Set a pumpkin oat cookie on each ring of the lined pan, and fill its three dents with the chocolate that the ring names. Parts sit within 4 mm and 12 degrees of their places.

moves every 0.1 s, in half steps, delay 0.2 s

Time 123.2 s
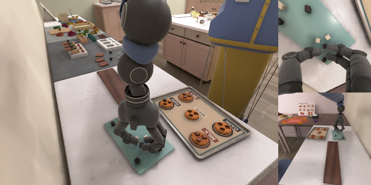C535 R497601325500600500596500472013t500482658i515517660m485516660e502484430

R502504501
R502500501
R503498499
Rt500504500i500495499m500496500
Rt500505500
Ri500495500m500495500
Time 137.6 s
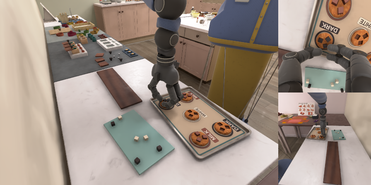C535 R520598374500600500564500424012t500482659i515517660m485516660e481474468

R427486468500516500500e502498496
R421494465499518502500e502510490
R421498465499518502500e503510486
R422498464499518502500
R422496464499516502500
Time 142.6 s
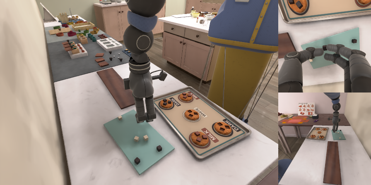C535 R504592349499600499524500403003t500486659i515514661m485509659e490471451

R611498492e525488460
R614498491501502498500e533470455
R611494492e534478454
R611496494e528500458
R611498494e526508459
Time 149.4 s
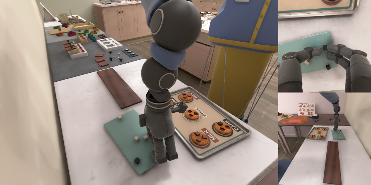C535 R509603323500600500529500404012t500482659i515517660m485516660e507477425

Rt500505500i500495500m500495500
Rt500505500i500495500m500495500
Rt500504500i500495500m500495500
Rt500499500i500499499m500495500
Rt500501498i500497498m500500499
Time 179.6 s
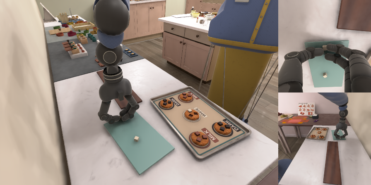C535 R478603357500600500588500548004t500485659i515514660m485509660e484480459

hold
hold
R504488500
R504476500
R506460500500506500500
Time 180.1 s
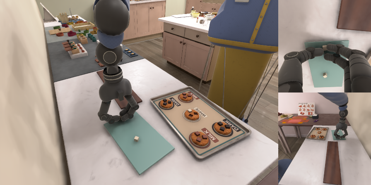C535 R478603357500600500588500548003t500486659i515514661m485509659e484479460

R513452501500512500500
R541454500502518501500e503482497
R571466501502524501500e504486495
R593478499500528500500e508478490
R603492501500528500500e511480483
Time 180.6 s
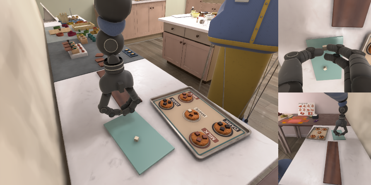C535 R483594357500600500592500539003t500486659i515514661m485509659e484474461

R610494502500526500500e511490479
R610498502501526498500e509506478
R608498501501528498500e509508478
R608498501501528498500e520484467
R610498502501528498500e524480462
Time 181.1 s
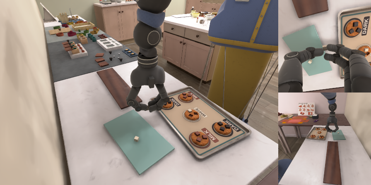C535 R510592357499600499599501515003t500486659i515514661m485509659e487471457

R610496502501526498500
R608498501501526498500
R603502501501528498500
R591510500501528498500
R574518500500526500500i500495497e517522464
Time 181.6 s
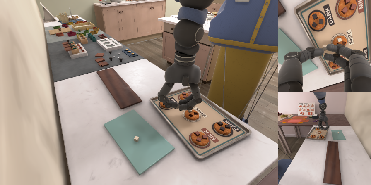C535 R538592358499600500600501490003t500486659i515514661m485509659e492470447

R546526499500522500500
R523524501501518498500
R506514500
R502504501500504500500
hold
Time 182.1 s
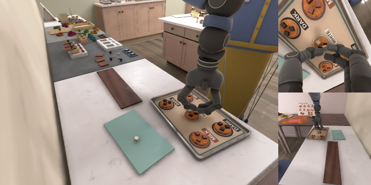C535 R551598358500600500595500470003t500486659i515514661m485509659e495474442

hold
hold
R502502501
R501506503500502500500
R501510503
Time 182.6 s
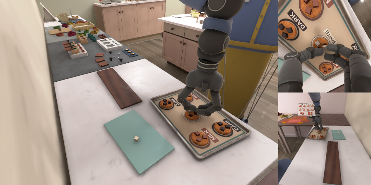C535 R551599358500600500595500469003t500486659i515514661m485509659e495475442

R502510501
R504508502
R504506502
R502506501
R500506500
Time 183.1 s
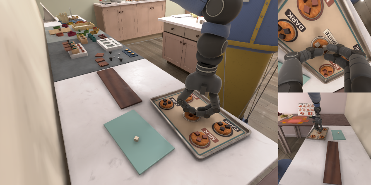C535 R551601358500600500595500469003t500486659i515514661m485509659e494477442

hold
hold
Rt500502499
hold
hold
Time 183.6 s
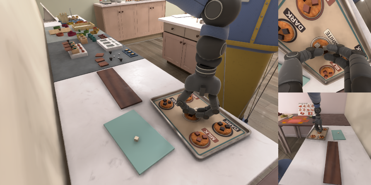C535 R550603359500600500595500469003t500486659i515514660m485509659e494478442

Rt500501499i500498499
Rt500500499i500501500
Rt500498500i500502500m500502500
Rt500497500i500503500m500504500
Rt500496500m500507500
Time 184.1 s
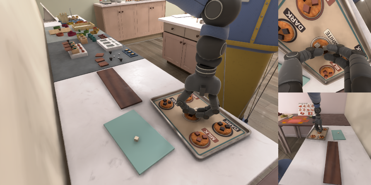C535 R550603359500600500595500469004t500485659i515514660m485509659e494478442

Rt500498500m500506501
hold
hold
R503492499
R503482499500502500500
R496470498500506500500
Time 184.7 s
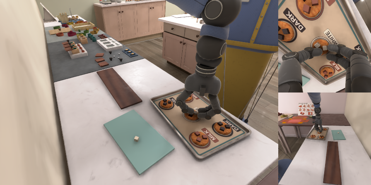C535 R550603359500600500595500469012t500482659i515517660m485516660e494477442

R487462495500508500500e501468507
R466464484500510500500e509446504
R442474472500510500500e507458503
R422486464500508500500e500484506
R411494459500508500500e496504505
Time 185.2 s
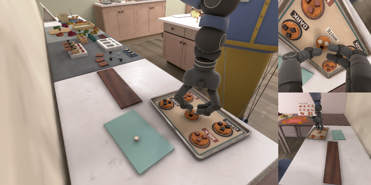C535 R545595356500600500593500463012t500482659i515517660m485516660e495468443

R407496458499510502500e498510499
R409496458499510502500e504508491
R409496458499508502500
R411498459499508502500
R410498456499510502500
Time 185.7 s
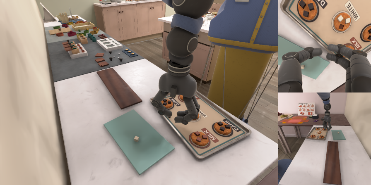C535 R522594345500600500589500455012t500482659i515517660m485516660e495469442

R410498456499510502500
R418502462499510502500e517516470
R429506469499510502500
R449510477499508502500
R471518486499506502500
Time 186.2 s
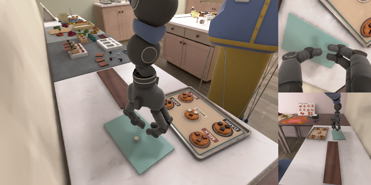C535 R498595334501600500585500448012t500482659i515517660m485516660e499472437

R489516495
R498506499
hold
hold
R503500499499502502500
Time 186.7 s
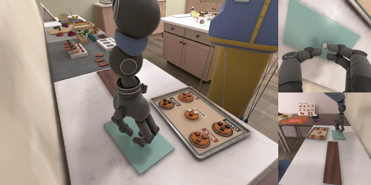C535 R492598331500600500584500445012t500482659i515517660m485516660e499475435

R503508499
R502516501
R502518501
R502514501
R502508501
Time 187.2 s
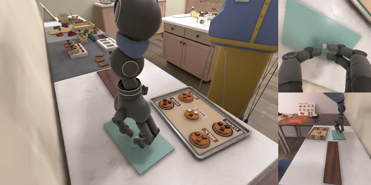C535 R492601331500600500583500444012t500482659i515517660m485516660e499477434

R502504501
R504502502
hold
hold
Rt500505500i500495500m500496500
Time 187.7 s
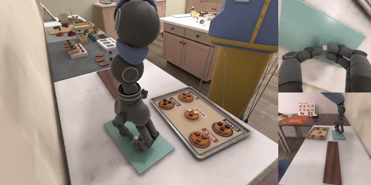C535 R492603331500600500583500444012t500482659i515517660m485516660e499479434

Rt500506500m500495500
Rt500506500i500495500m500495500
Rt500499500i500499500m500495500
Rt500499499i500499499m500495500
Rt500501498i500498498m500500499
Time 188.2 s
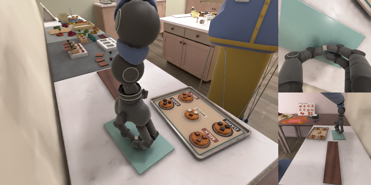C535 R492603331500600500583500444004t500486660i515514661m485511660e499479434

Rt500504498i500497498m500500499
hold
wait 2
R503486499
R502476501
R506460502500502500500
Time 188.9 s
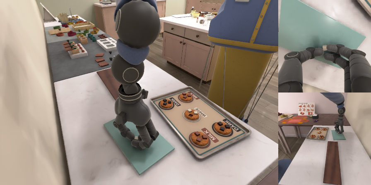C535 R492603331500600500583500444004t500486659i515514661m485509659e499478434

R513452505500504500500
R537454515500508500500e497472512
R561464530500510500500
R582478538500510500500
R589490541501508498500
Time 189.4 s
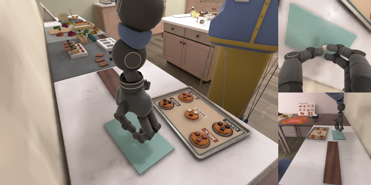C535 R497594334500600500581500441004t500486659i515514661m485509659e497471439

R591500542503508499500
R590498539503510499500e494500510
R592498540501510498500
R591498542501510498500
R590500544501508498500
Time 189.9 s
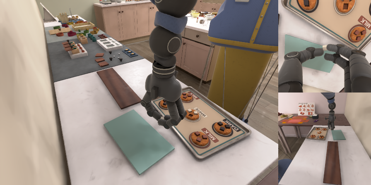C535 R519592344499600500575500434004t500486659i515514661m485509659e494470444

R589500541501508498500e507488494
R578510536502510501500e514474486
R564518528502510501500e510490487
R540526519501508498500e501516492
R520526508501506498500e498522495
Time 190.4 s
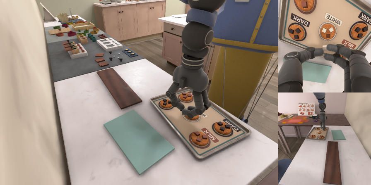C535 R540594355499600499570501428004t500486659i515514661m485509659e495467443

R506516502
hold
hold
hold
R504500502
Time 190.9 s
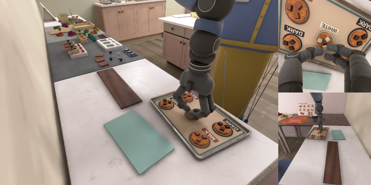C535 R544599356499600500567500426004t500486659i515514661m485509659e495470443

R504504502500502500500
R504508502500504500500
R502510501
R502510501
R502508501
R502506501
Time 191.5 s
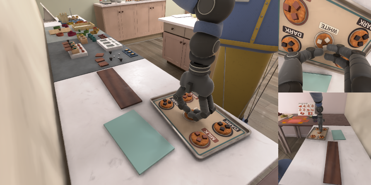C535 R544601357500600500566500425004t500486659i515514661m485509659e495472442

R502506501
hold
R503500499
hold
hold
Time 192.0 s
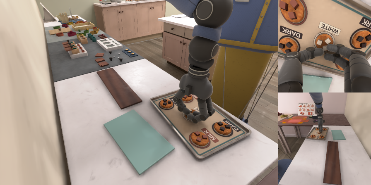C535 R544603357500600500566500425004t500486659i515514661m485509659e495473442

hold
Rt500502499i500497499
Rt500501500i500499500
R502498501t500499500i500501500m500501500
Rt500497500i500503500m500503500
Rt500496500i500504500m500504500
Ri500502500m500506501
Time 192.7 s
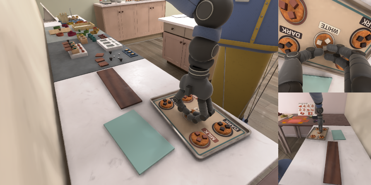C535 R544603357500600500566500425004t500486659i515515661m485510659e495473442

hold
hold
R502494501i500499499
R502484501m500501500
R502472501
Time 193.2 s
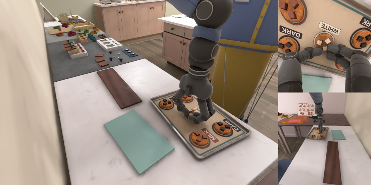C535 R544603357500600500566500425012t500482659i515518661m485516660e495473442

R503458499
R503444499e503466508
R504428502e504456512
R504418502e501452518
R502420501e503458514
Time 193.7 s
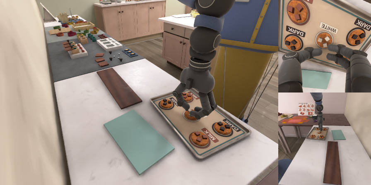C535 R544593357500600500566500425013t500482659i515517660m485516660e495465445

R503432499e504464510
R503450499e508466506
R503468499e510468502
R502482501e506482500
Re503494499
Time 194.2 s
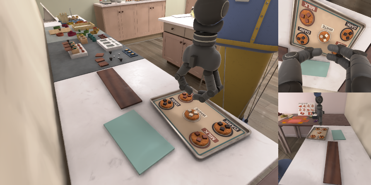C535 R544576357500600500566500425013t500482659i515517660m485516660e497455448

hold
hold
R504498500
hold
hold
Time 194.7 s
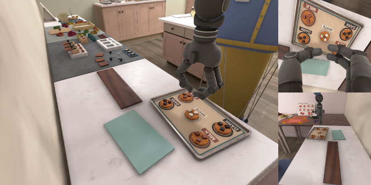C535 R544575357500600500566500425013t500482659i515517660m485516660e497453448

hold
hold
hold
hold
hold
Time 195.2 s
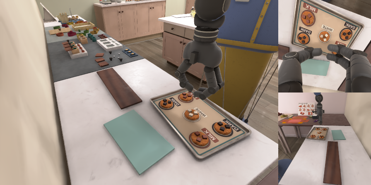C535 R544575357500600500566500425013t500482659i515517660m485516660e497453447

done
